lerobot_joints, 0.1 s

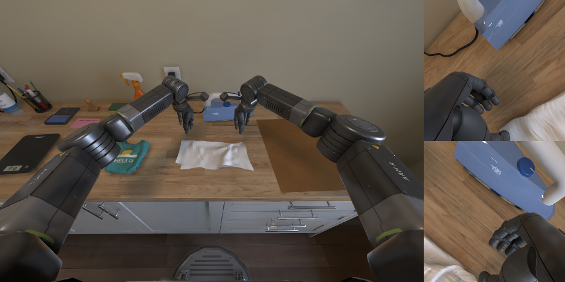R joints 78 20 -80 59 68 -75 34, 600 -127 977, -34 -3 -94, 93 9 -35, 39, tips 15 20 124, 21 74 125, 4 74 126, -12 75 122, -28 77 109. L joints 73 16 -68 57 58 -80 31, 602 108 977, -35 3 -94, -93 10 35, 40, tips 15 -20 124, 21 -74 125, 4 -74 125, -12 -75 122, -27 -77 109. Torso joints 390. Base. Head 0 48. Camera 73 0 1481, 67 0 -74, 0 -100 0
{"right_j1.pos": 77.9, "right_j2.pos": 20.1, "right_j3.pos": -80.2, "right_j4.pos": 59.1, "right_j5.pos": 68.0, "right_j6.pos": -74.6, "right_j7.pos": 34.4, "right_grip.pos": 41, "right_thumb_x.pos": 15.1, "right_thumb_y.pos": 19.8, "right_thumb_z.pos": 124.1, "right_index_x.pos": 20.8, "right_index_y.pos": 74.1, "right_index_z.pos": 125.4, "right_middle_x.pos": 3.8, "right_middle_y.pos": 74.4, "right_middle_z.pos": 125.5, "right_ring_x.pos": -12.3, "right_ring_y.pos": 74.6, "right_ring_z.pos": 121.9, "right_little_x.pos": -27.8, "right_little_y.pos": 76.6, "right_little_z.pos": 108.8, "left_j1.pos": 72.7, "left_j2.pos": 15.7, "left_j3.pos": -68.3, "left_j4.pos": 56.8, "left_j5.pos": 58.3, "left_j6.pos": -79.9, "left_j7.pos": 31.5, "left_grip.pos": 41, "left_thumb_x.pos": 15.1, "left_thumb_y.pos": -19.7, "left_thumb_z.pos": 124.4, "left_index_x.pos": 21.0, "left_index_y.pos": -74.3, "left_index_z.pos": 125.0, "left_middle_x.pos": 3.8, "left_middle_y.pos": -74.3, "left_middle_z.pos": 124.9, "left_ring_x.pos": -12.2, "left_ring_y.pos": -74.5, "left_ring_z.pos": 121.8, "left_little_x.pos": -27.5, "left_little_y.pos": -76.6, "left_little_z.pos": 109.1, "t1.pos": 390.1, "forward.pos": 0.0, "left.pos": 0.0, "turn_left.pos": 0.0, "pan.pos": -0.1, "tilt.pos": 47.9}

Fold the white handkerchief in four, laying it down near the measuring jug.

{"right_j1.pos": 78.8, "right_j2.pos": 22.9, "right_j3.pos": -81.3, "right_j4.pos": 64.3, "right_j5.pos": 68.2, "right_j6.pos": -72.3, "right_j7.pos": 33.5, "right_grip.pos": 41, "right_thumb_x.pos": 15.2, "right_thumb_y.pos": 19.6, "right_thumb_z.pos": 124.1, "right_index_x.pos": 20.8, "right_index_y.pos": 74.1, "right_index_z.pos": 125.4, "right_middle_x.pos": 3.8, "right_middle_y.pos": 74.4, "right_middle_z.pos": 125.5, "right_ring_x.pos": -12.2, "right_ring_y.pos": 74.7, "right_ring_z.pos": 121.8, "right_little_x.pos": -27.7, "right_little_y.pos": 76.8, "right_little_z.pos": 108.8, "left_j1.pos": 72.2, "left_j2.pos": 18.5, "left_j3.pos": -67.8, "left_j4.pos": 62.4, "left_j5.pos": 58.0, "left_j6.pos": -78.4, "left_j7.pos": 30.3, "left_grip.pos": 42, "left_thumb_x.pos": 15.2, "left_thumb_y.pos": -19.5, "left_thumb_z.pos": 124.4, "left_index_x.pos": 21.0, "left_index_y.pos": -74.3, "left_index_z.pos": 125.0, "left_middle_x.pos": 3.9, "left_middle_y.pos": -74.5, "left_middle_z.pos": 124.8, "left_ring_x.pos": -12.2, "left_ring_y.pos": -74.6, "left_ring_z.pos": 121.8, "left_little_x.pos": -27.4, "left_little_y.pos": -76.8, "left_little_z.pos": 109.1, "t1.pos": 390.2, "forward.pos": 0.0, "left.pos": 0.0, "turn_left.pos": 0.0, "pan.pos": -0.3, "tilt.pos": 47.8}
